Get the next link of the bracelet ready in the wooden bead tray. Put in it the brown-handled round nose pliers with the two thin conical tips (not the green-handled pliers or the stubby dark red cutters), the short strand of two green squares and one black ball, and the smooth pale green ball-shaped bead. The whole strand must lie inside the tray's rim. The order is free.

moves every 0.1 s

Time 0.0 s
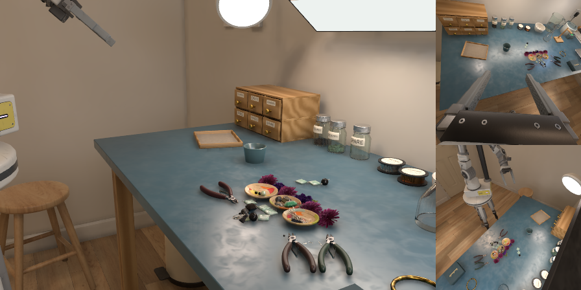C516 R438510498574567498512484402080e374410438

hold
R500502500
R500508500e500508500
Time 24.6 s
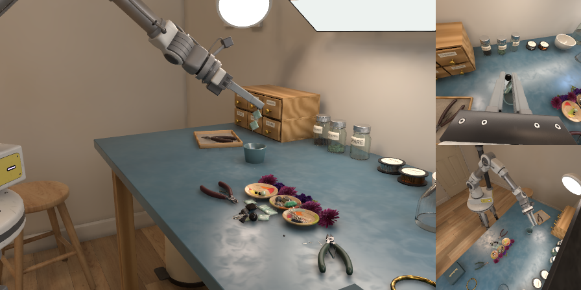C516 R528551509582557508510500401014e417464467

R464503548500498500500
R465505547500498500500
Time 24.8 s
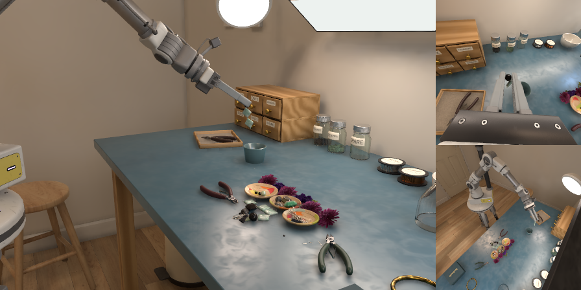C516 R520551518581557509511500401014e414464470

R464506548500498500500
R465508548500498500500
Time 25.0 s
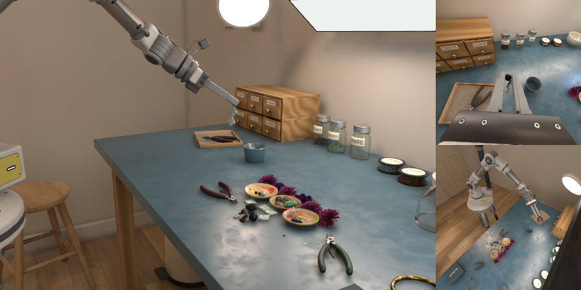C516 R513552528581557510513500401014e411465474

R465509548500498500500
R465511548500498500500
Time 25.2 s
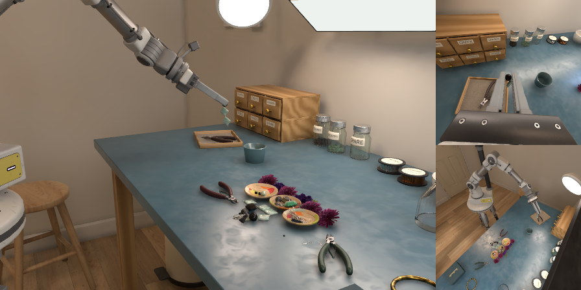C516 R506554538581557512514500401014e409467478

R466512545
R469514542500499500500
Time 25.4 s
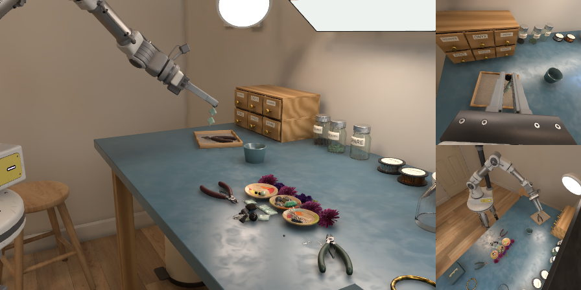C516 R499557547581557512515500401014e407470482

R473515538
R481516530
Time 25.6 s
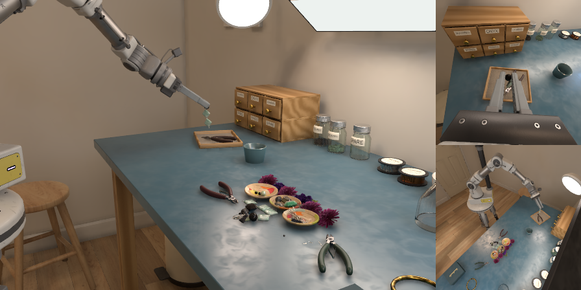C516 R493560555581557513516500401014e406474487

R489517522
R500518514
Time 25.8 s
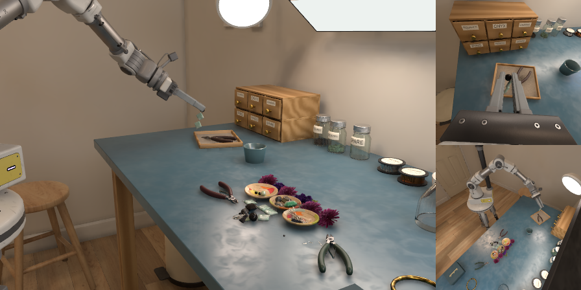C516 R490563559581557512515500401014e405477490

R511518507
R521515504
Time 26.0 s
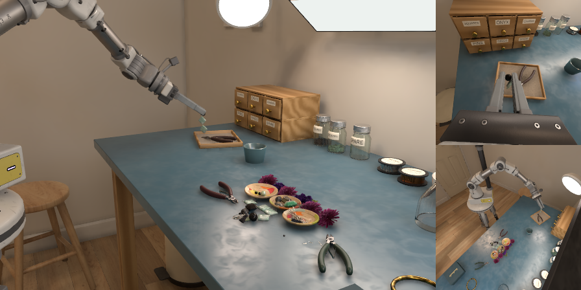C516 R492567561581557512515500401014e407481492

R526511503
R527510504
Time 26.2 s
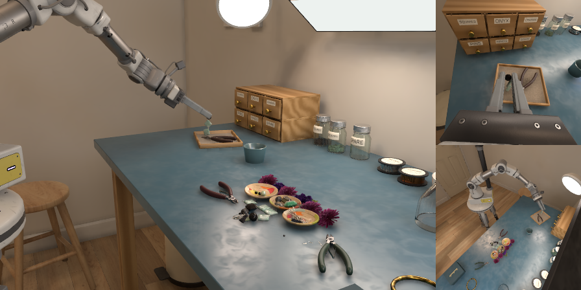C516 R497569562581557512515500401014e409485493

R527510504
R524514504
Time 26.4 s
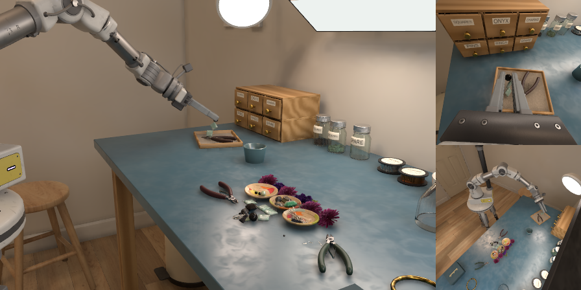C516 R502571563581557512515500401014e413489493

R521518503
R513519502
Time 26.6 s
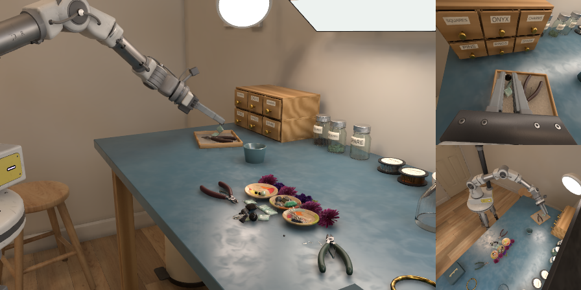C516 R507575564581558512515500401014e415495494

R507516500
R500514500
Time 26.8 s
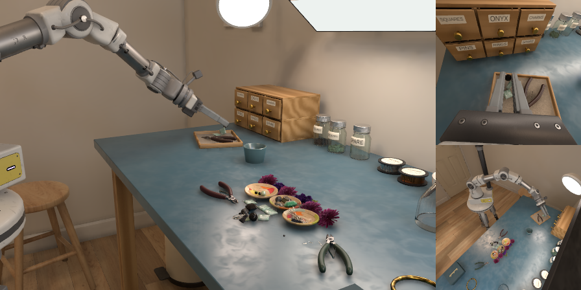C516 R509576564582556513515500401014e416497495

hold
hold
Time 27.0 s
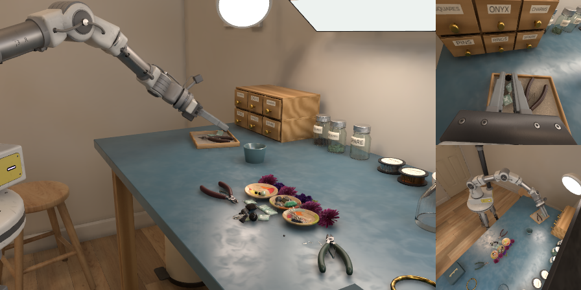C516 R509579564581557513516500401013e416499495

hold
hold
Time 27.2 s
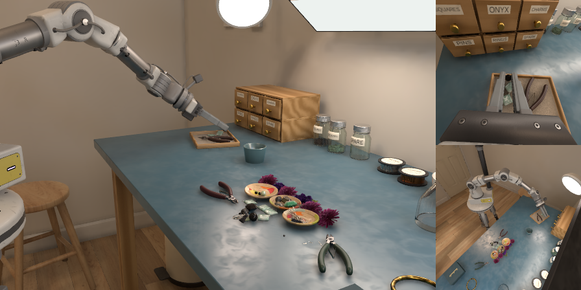C516 R509579564581557513516500401014e416498495

hold
R499504500
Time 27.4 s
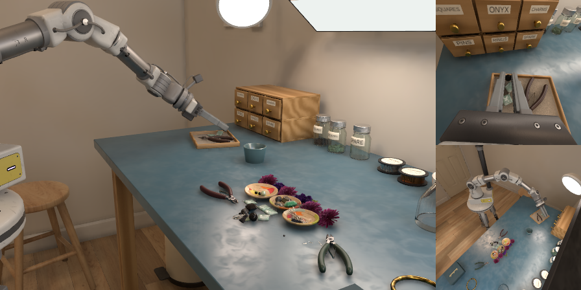C516 R509579564581557513516500401014e416498495

R498508500
R497510500
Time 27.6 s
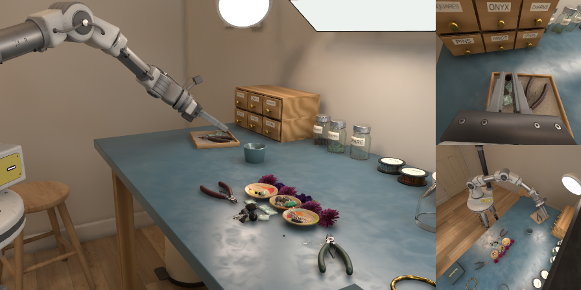C516 R508581564581557513516500401014e416499495

R498507500500500500510
R499505500500500500506
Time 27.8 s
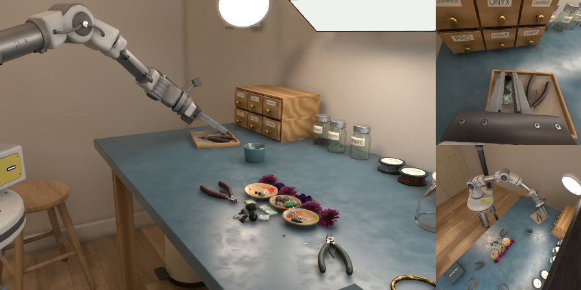C516 R508582564581557513516500401022e416500496

R500500499
R500490499
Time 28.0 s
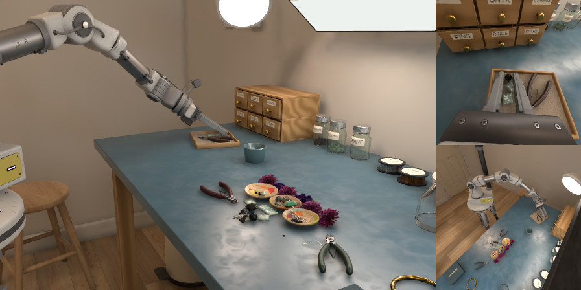C516 R508583564581557513516500401020e416500496

R501480496
R502474485
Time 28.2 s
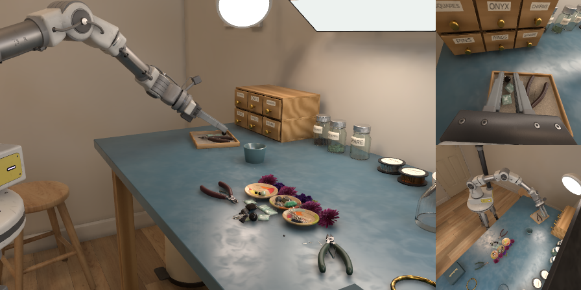C516 R508579563581557513516500401020e416497495

R503472471500501500496
R505474456500508500500
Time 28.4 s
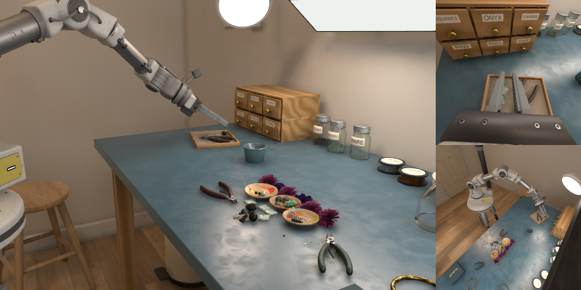C516 R509573558581557513515500401016e415490492

R506482448500515501500
R506489446500520501500
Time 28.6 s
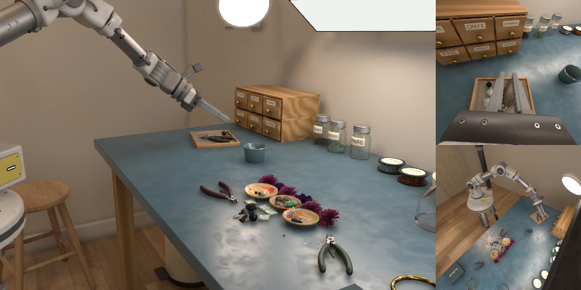C516 R510569548582557505506500400016e415484489

R507492446500521501500
R505496450499521501500
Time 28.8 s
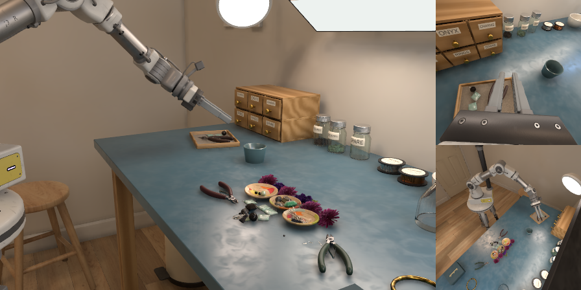C516 R511567537581558494492501400016e415482487

R505498453499521501500
R504499456500521501500
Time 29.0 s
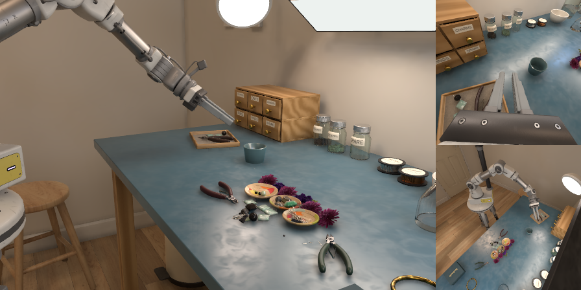C516 R512567527579558482478500403016e416481486

R505499456500521501500
R505500457500521501500
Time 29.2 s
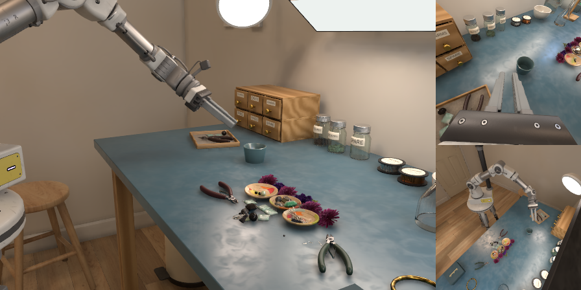C516 R513566518575559471464500407016e418482484

R504501458500521501500
R504501458500521500500
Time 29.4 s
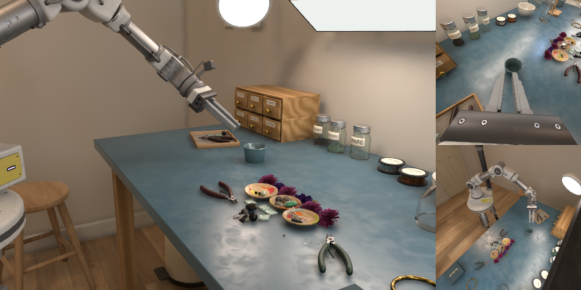C516 R514567510570560460451500413016e420483483

R504500458500521500500
R504501457500520500500
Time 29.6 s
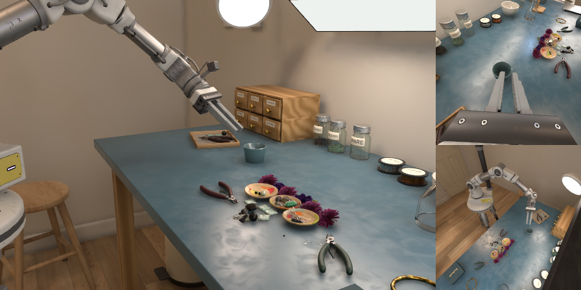C516 R515567501563560451438500421016e422484482

R504501457501520501500
R505501455501521501500
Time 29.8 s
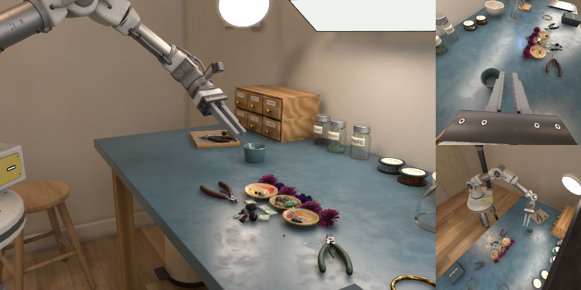C516 R516567493556560443428500430016e425486481

R505502454500521501500
R505503453500521500500
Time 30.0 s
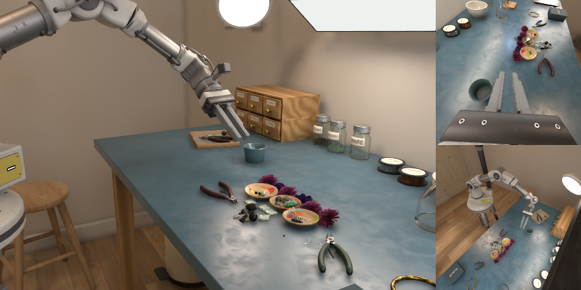C516 R517567484546561435419500442016e428488478

R505503451500520500500
R505504448501520500500
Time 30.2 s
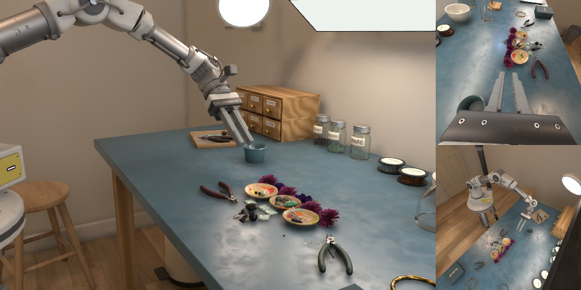C516 R518568474536561430411500454016e432491476

R505504448501518500500
R506505453500512500500
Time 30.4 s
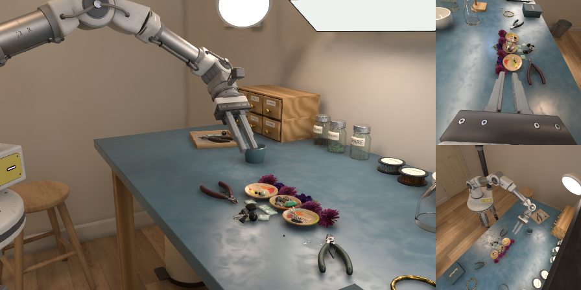C516 R519569463527561426406501466016e436492472

R505507461
R504508472500501500500
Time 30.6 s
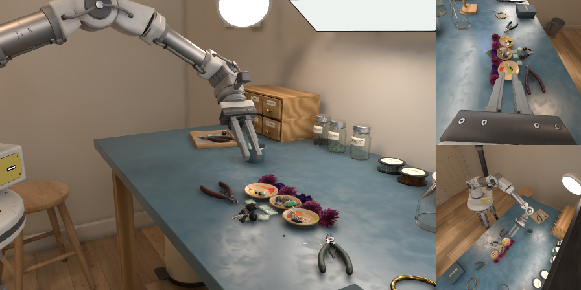C516 R520570455523561425404500470016e438492469

R503507481
R502505490
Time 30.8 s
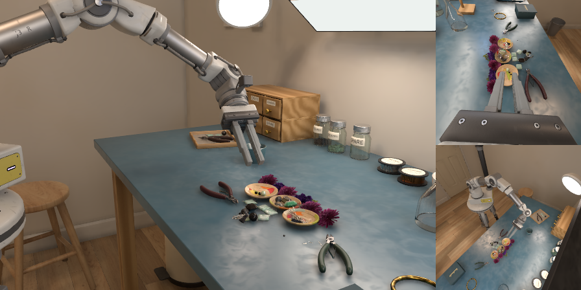C516 R521572451523561425404500471016e438491467

hold
hold
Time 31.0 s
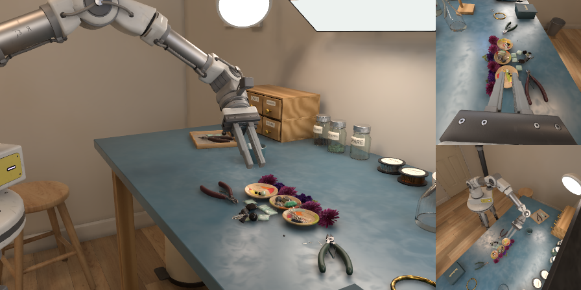C516 R521572450523561425404500471016e438491466

hold
R502505494
R505510486
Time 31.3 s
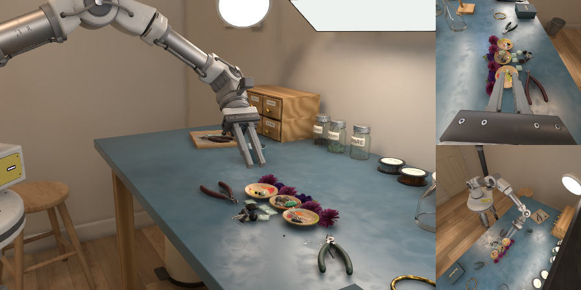C516 R521573449524561425404500470016e439492466

R506515481
R506516481
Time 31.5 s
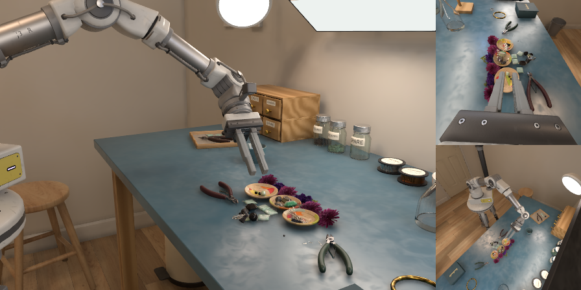C516 R523576445523561425404500471016e440493465

R505517485
R504515489
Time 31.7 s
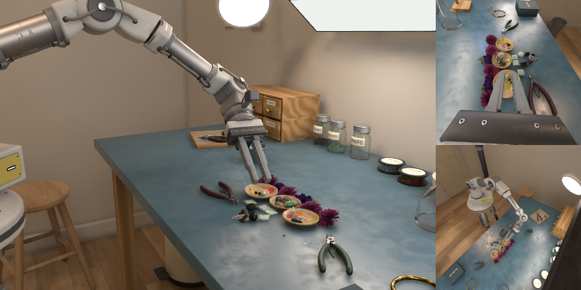C516 R524579442523561425404500471016e441495464

R503512494
R502508496
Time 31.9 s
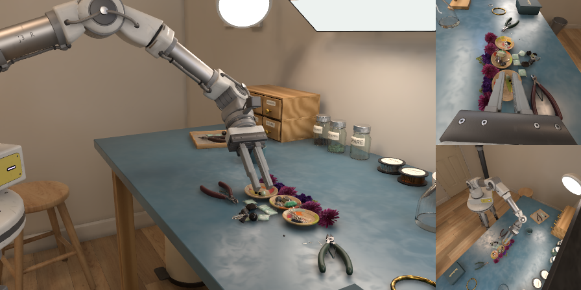C516 R524582440523561425404500471016e442496463

R501505498
R500502499
